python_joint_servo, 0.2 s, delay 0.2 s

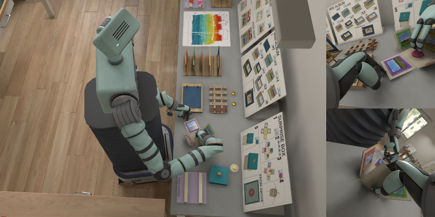R joints 20 43 -30 88 -118 95 64, 360 -219 27, -3 11 -99, -28 95 11, 30, tips 13 18 104, 20 60 105, 5 60 105. L joints -1 -1 -55 100 -12 -75 106, 309 -81 14, 14 -45 -88, -96 -28 0, 0, tips 18 -37 68, 15 -40 105, 5 -37 62. Torso joints 333. Base. Camera 182 -855 1603, 0 48 -88, 99 -11 -6
right.servo_j([0.354, 0.754, -0.521, 1.530, -2.068, 1.652, 1.113])
right.gripper.move(0.030)
right.move_thumb(0.013, 0.018, 0.104)
right.move_index(0.020, 0.060, 0.105)
right.move_middle(0.005, 0.060, 0.105)
left.servo_j([-0.021, -0.010, -0.955, 1.749, -0.210, -1.305, 1.844])
left.gripper.move(0.000)
left.move_thumb(0.018, -0.037, 0.068)
left.move_index(0.015, -0.040, 0.105)
left.move_middle(0.005, -0.037, 0.062)
torso.move(0.333)
base.move(0.000, 0.000, 0.000)

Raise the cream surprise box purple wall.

right.servo_j([0.354, 0.752, -0.523, 1.525, -2.072, 1.649, 1.113])
right.move_thumb(0.013, 0.019, 0.105)
right.move_index(0.019, 0.061, 0.105)
right.move_middle(0.004, 0.062, 0.106)
left.servo_j([0.029, -0.019, -0.982, 1.801, -0.138, -1.427, 1.883])
left.move_index(0.014, -0.041, 0.105)
base.move(0.000, 0.000, -0.001)
